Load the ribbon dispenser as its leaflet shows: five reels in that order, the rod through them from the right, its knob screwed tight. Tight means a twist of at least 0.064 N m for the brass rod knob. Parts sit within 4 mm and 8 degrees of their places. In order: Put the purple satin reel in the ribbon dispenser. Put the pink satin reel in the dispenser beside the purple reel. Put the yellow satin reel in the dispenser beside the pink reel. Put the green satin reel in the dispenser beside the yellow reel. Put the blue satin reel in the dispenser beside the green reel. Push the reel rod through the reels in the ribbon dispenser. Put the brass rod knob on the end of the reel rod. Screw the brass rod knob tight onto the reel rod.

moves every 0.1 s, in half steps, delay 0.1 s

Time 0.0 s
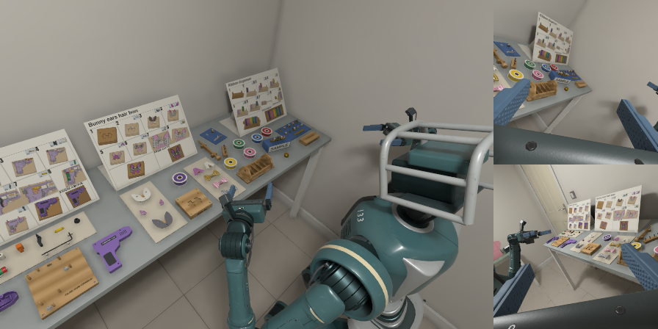C542 R632633455401507487488518598110e693701441 L518648391521507598590461484110e525705298

hold
B501499504
B505495514
B510490529
B516485543
B520481556
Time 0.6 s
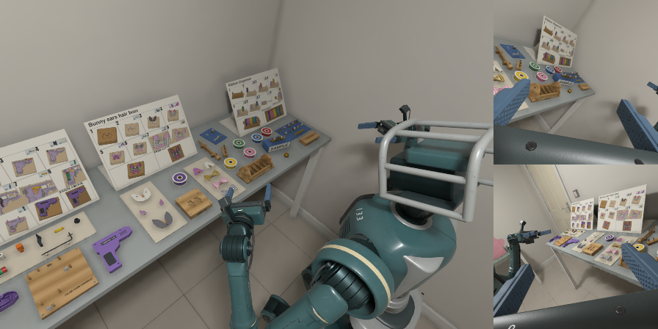C542 R627633459402507481483518597110e689701446 L516648389515507599591461489110e527705297

B524477566
B526475572
B527474576
B527475576
B527475574
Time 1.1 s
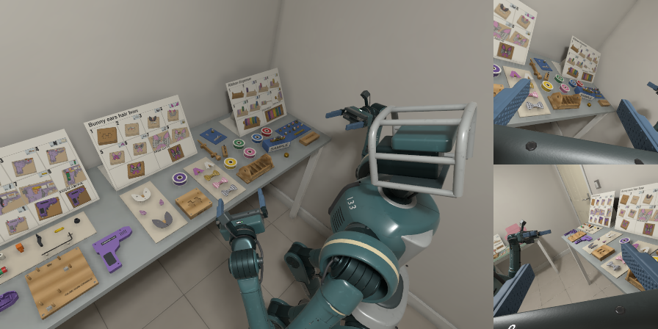C542 R598633474410507458459518590110e664701476 L509648379490507599591461511110e542705293

B525477569
B523479562
B518483550
B513487538
B508492524
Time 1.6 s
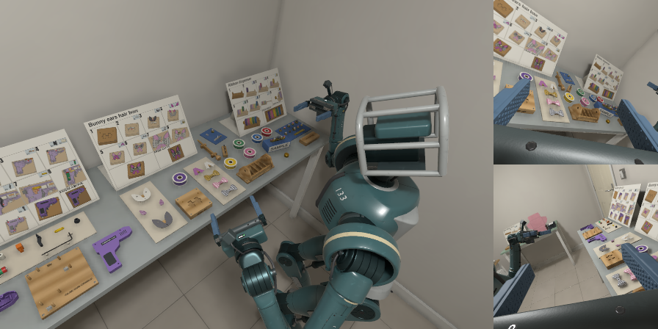C542 R570633482421507439440518578110e632701499 L504648369469507595586461531110e556705292

hold
hold
hold
hold
hold
